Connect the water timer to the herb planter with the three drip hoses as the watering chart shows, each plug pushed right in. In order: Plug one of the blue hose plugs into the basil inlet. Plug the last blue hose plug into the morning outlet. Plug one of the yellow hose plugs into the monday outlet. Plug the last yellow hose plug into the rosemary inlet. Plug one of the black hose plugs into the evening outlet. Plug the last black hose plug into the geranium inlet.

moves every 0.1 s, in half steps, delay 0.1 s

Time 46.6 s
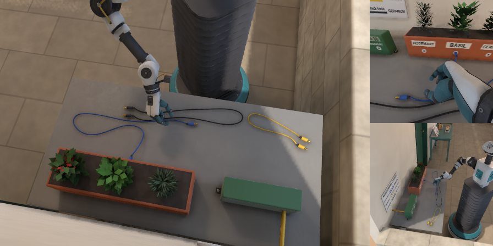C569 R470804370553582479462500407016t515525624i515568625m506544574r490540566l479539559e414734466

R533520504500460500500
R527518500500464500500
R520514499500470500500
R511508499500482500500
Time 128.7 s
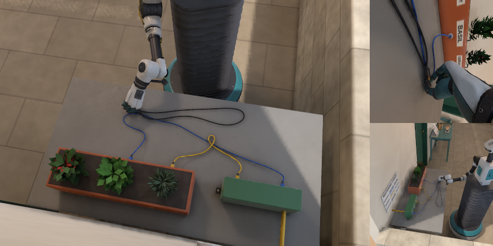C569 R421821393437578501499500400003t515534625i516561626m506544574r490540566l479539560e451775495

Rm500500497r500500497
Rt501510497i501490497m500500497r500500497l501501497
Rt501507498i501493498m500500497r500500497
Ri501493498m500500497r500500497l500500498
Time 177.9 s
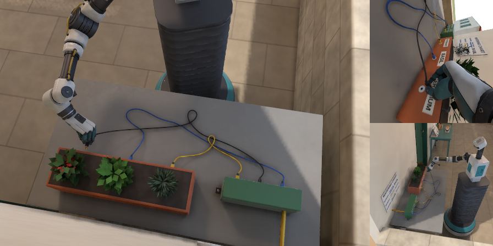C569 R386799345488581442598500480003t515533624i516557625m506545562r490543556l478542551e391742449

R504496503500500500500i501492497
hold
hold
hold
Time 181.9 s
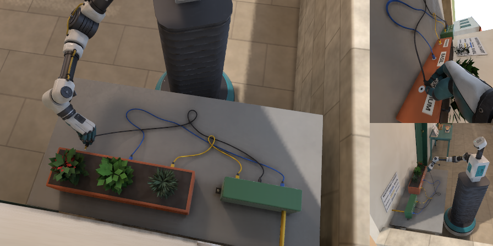C569 R386799345489581442598500480003t516534624i516557625m506545562r490543556l478542551e391742449

hold
hold
hold
hold
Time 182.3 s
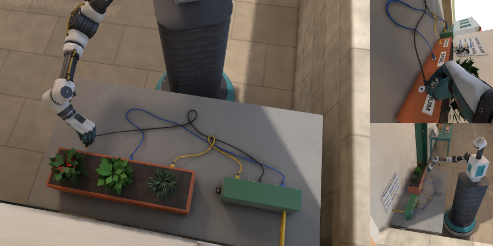C569 R386799345489581442598500480003t516534624i516557625m506545562r490543556l478542551e391742449

hold
Rt499508498
hold
hold
hold
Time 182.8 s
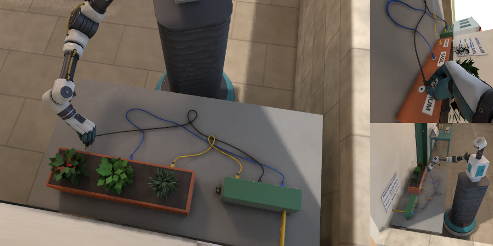C569 R386799345489581442598500480002t515534624i516557625m506545562r490543556l478542551e391742449

hold
hold
hold
hold
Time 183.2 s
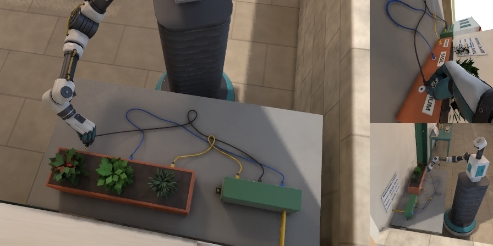C569 R386799345489581442598500480002t515534624i516557625m506545562r490543556l478542551e391742449

hold
Rt501504499i501496499
Rt501505498i501495498
Rt500500501i499502502m500499512r500497510l501497509
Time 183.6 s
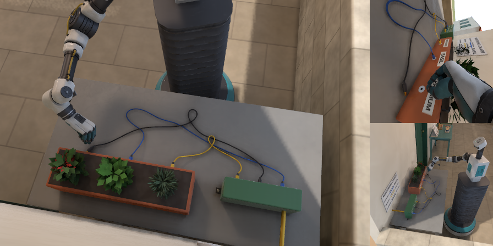C569 R386799345489581442598500480000t515539623i517551623m506545562r490543556l478542551e391742449

Rt500500502i499502502
Ri499500502
R503498501t501497501i500501501
R503508505498512501500t501487500i499514500
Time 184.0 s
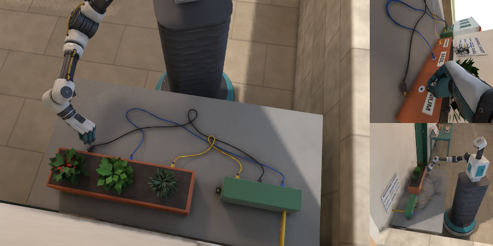C569 R386799345488581442598500480000t515539624i516553626m506544574r490540566l479538559e391742449

R502520508498526501500t500487500i498515500
R498532510496534502500i499512499
R495538504496536502500
R492542502496538502500
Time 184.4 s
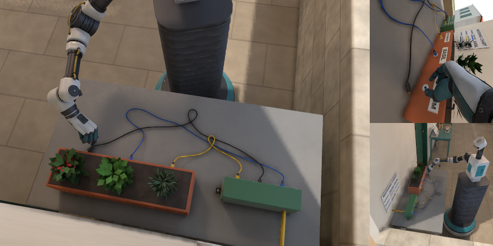C569 R385803346480580444594500466014t515527625i515567626m506544574r490540566l479539560e391744454

R492542497496538502500
R493544495496538502500
R493544495496536502500
R497538493497532504500
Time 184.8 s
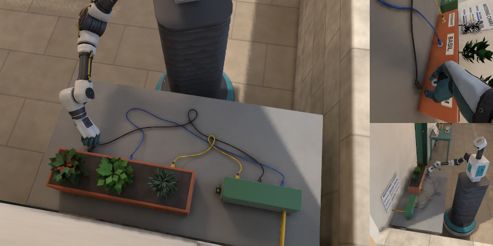C569 R383812345465579449582500443015t515526625i515568625m506544574r490540566l479539560e397752457

R499530494497528504500
R503524496499518503500
R503522501
R503512501
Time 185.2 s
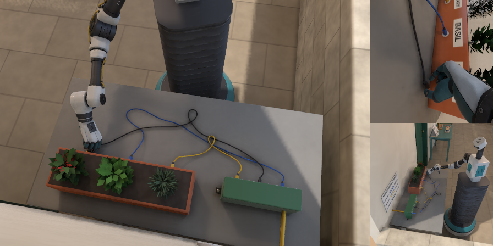C569 R382819344456578456570500429015t515526625i515568625m506544574r490540566l479539560e405758456

hold
hold
hold
R500498500t501507500i500496501
Ri500496500
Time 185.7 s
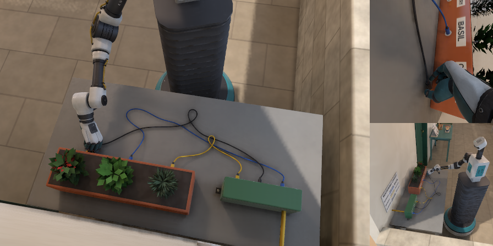C569 R382821344455578456570500429015t514526625i515568625m506544574r490540566l479539560e407759455

Rt501507500i500495500
R501498502t501506500i501493500
Rt501506500
Rt501506500i501493500
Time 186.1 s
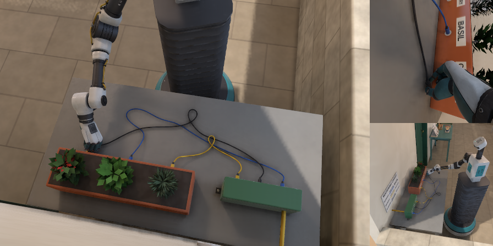C569 R382821344455578456570500429006t514533625i515563626m506544574r490540566l479539560e407759455

Rt500502499i500495499
Rt500506498i501491497m500500499r500500499l500501499
Rt501511496i502487495m500500497r500500497l501500498
Rt501513495i502486495l501500497
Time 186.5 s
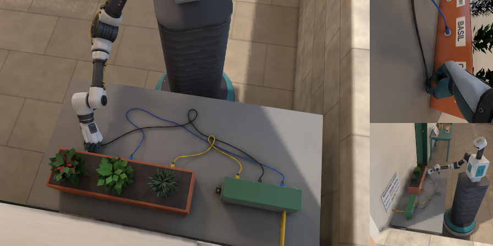C569 R382821344455578456570500429003t515535625i515561626m506544574r490540566l479539559e406759455

Ri502487496m500500497r500500497l501500497
Rm500500497r500500497
R501494502t502512496m500500497r500500497l500500497
R501488502
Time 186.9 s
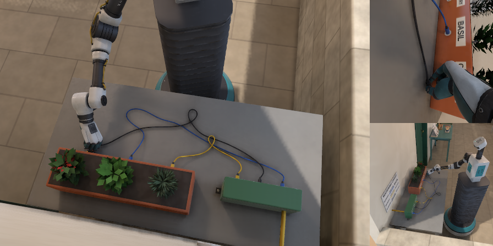C569 R382821344455578456570500429002t515535624i515560626m506544570r490540562l479539556e406759455

R503482501t502510497i502489496m500500497r500501497l500501498
R504476503500492500500t501506499i501493498m500500497l500501498
R503476505502478499500t500505499i501494498m500500497l500501499
R503474507502468499500t501507498m500500499r500502500l500501500
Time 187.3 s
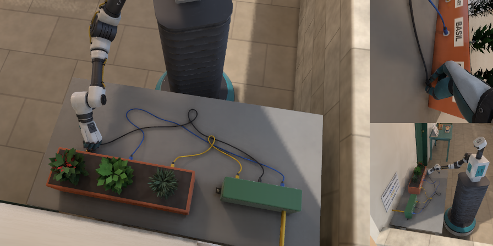C569 R382819344456578455571500430003t515535624i516560626m506545567r490541559l479540553e405758456

R505472506501464497500r500501500
R511470504503462496500t501509497i501493498
R513470500504462498500t500510497i501491497m500500499l500500499
R514474498504462498500i502490497m500500498r499501498l500501499
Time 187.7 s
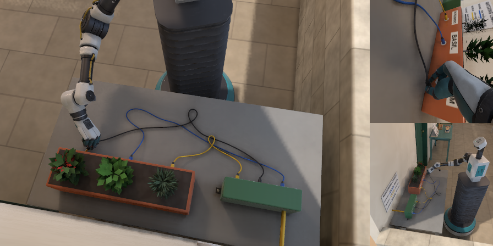C569 R383814345468579447585500448003t515535624i516560626m506545566r490542558l478541553e397751455

R513478494502462499500i502491497l500501499
R509482491502464499500t501510497i501490497m500500498l500501499
R505488491502470499500t501509497i501491497
R502492495504480498500t501508498i501492498
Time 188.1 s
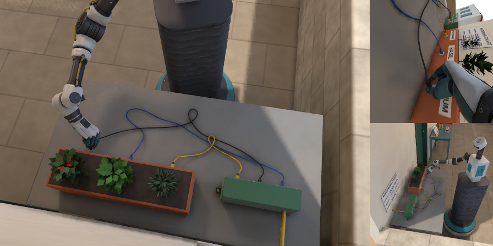C569 R385810344483580442596500472002t515535624i516560626m507545564r489543557l478542552e396747448

R502494499502490499500t501507498i501494498m500500501l501499500
Rt501506498m500500502r500500501l501499501
R502496504500500500500m500500503r500499502l501499502
hold
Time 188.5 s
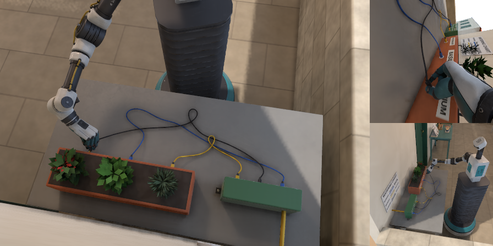C569 R385810343489580441598500481003t515535624i516560626m507545564r489542557l478541552e398746442

hold
R502496499
R501496497
R501494497
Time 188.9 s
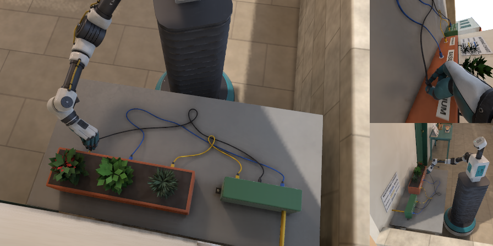C569 R385810343489580442598500481003t515535624i516560626m507545566r490542559l479541553e398746442

R502496499
R502496499
R501496497
R501494497
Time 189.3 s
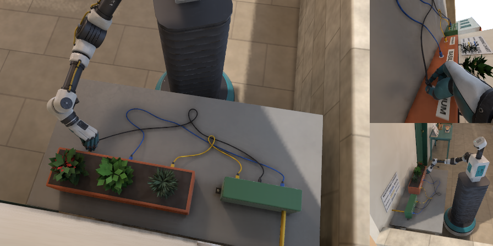C569 R385810342489580442598500481003t515535624i516560626m507545566r490542559l479541553e399746441

R501494497
R502496499
R501496497
R503496496
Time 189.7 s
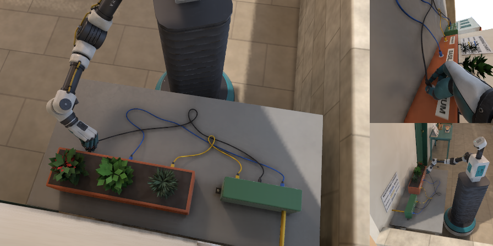C569 R385810341489581442598500481003t516535624i516560626m507545566r490542559l479541553e399745439

R502494495m500499501r500500501
Rt499508498i501492498r500501500
Rt498509498i501491498m500500499r500501499l500500499
Ri501489497m500501498r500501498
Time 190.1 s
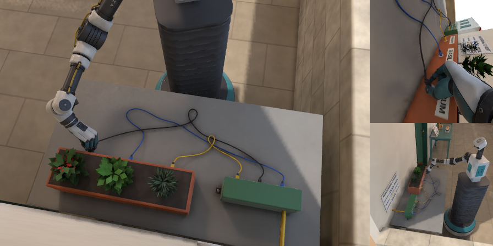C569 R385810340489581442598500481002t517536624i516560625m507544567r490542559l479541553e400745438

Rt498510497i502488496m500500497r500501498l500501498
Rt498511496i502487495m500501498
Ri502487496r500500498
Rm500501499r500500499
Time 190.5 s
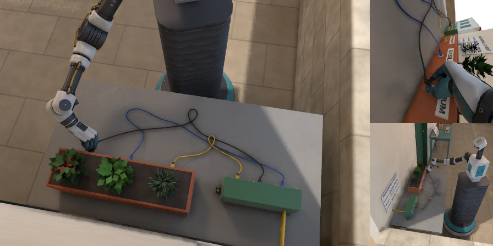C569 R385810340489581442598500481001t516536624i516560625m507544564r490543557l478542552e400745438

R502496504
R504496509
R504496513
R505496515t500507498i502490497
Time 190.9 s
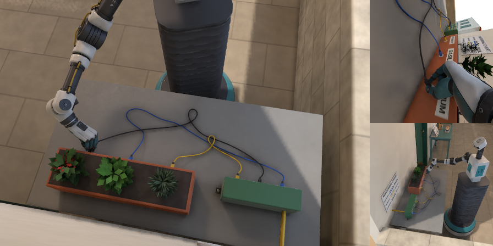C569 R385810341489580442598500481002t515536624i515560626m507545563r490543556l478542551e399745439

R504496513t500504499i501493498m500499501
R504496509m500499502r500499501l501499501
R502496504i501494498m500499503r500499502l501499502
R501496497r500499502
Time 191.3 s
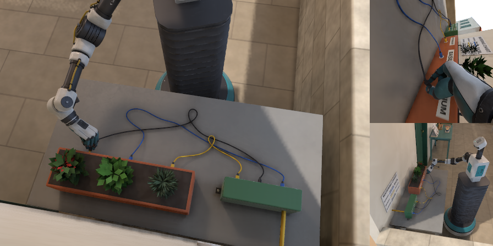C569 R385810343489580442598500481002t514535624i516560626m507545564r490543556l478541551e398746442

R503496496
hold
hold
hold
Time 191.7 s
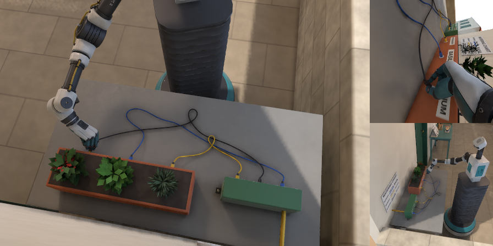C569 R385810342489580442598500481002t514535624i516560626m507544566r490542559l479541553e398746441

R503494501506506499500
R505494497513512498500
R505494497510510497500
Rt501506498m500500501r500500501l500500501
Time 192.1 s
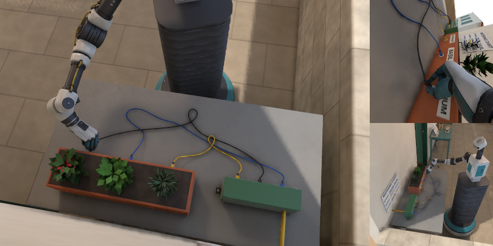C569 R386810342487583446597500476002t514535624i516560626m507544566r490542559l479541553e399746441

R503496501502502499500
hold
hold
hold
R505496502
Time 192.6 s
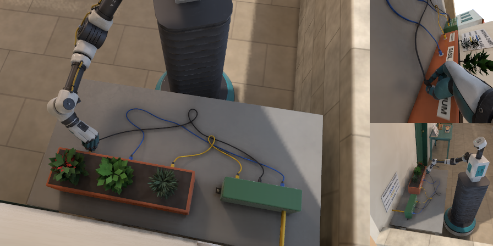C569 R386810342487584448597500475002t514535624i516560626m507544567r490542560l478541554e400746440

hold
R504494500
hold
hold
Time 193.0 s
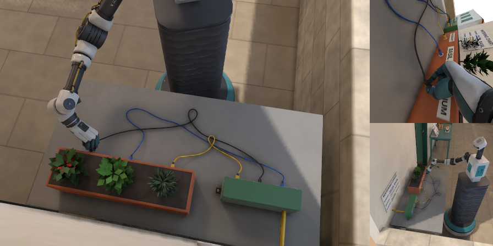C569 R386810341487584448597500475002t514535624i516560626m507544567r490542560l478541554e400746440

Rt502506499
hold
R502496504
R500496504
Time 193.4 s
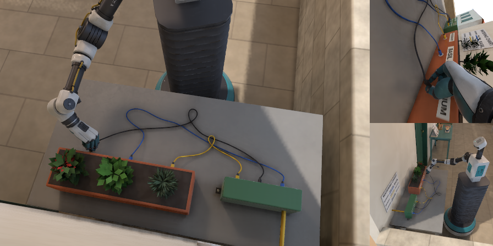C569 R386810341487584448597500475002t515535624i516560626m507544567r490542560l478541554e400746440

hold
R500496504
hold
hold
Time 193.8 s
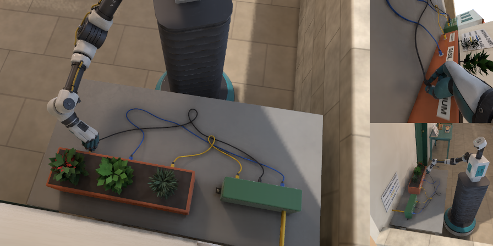C569 R386810342487584448597500475002t516535625i516560626m507544567r490542560l478541554e400746440

R503496501
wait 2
R504496500
R504496498
R503496496
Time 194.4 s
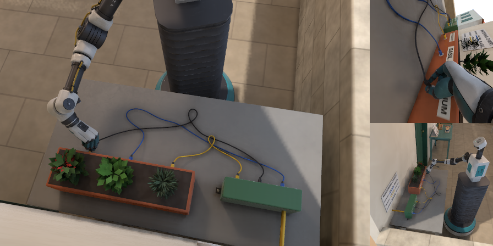C569 R386810341487584448597500475002t516535625i516560626m507544567r490542560l478541554e400746440

R501496497
R503494496
R501494497
hold
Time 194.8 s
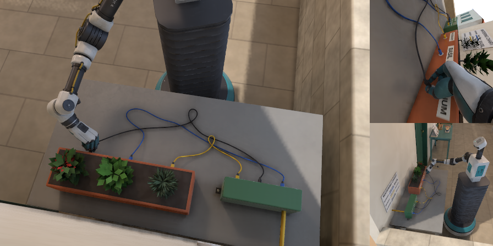C569 R386810340487584448597500475002t516535625i516560626m507544567r490542560l478541554e401746438

R502496499
R501496497
R501494497
R501494497
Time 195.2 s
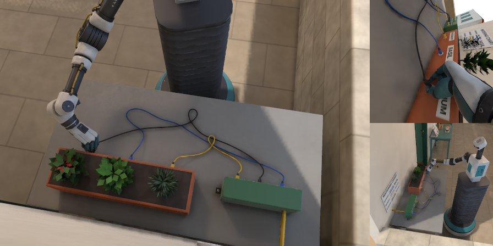C569 R385810340487584448597500475002t516535625i516560626m507544567r490542560l478541554e401746437

R501496497t499506498
Rt499507498i501492498m500500499r500500499
Rt499509497i501491497m500500498l500500499
Ri501490497r500501498l500501498
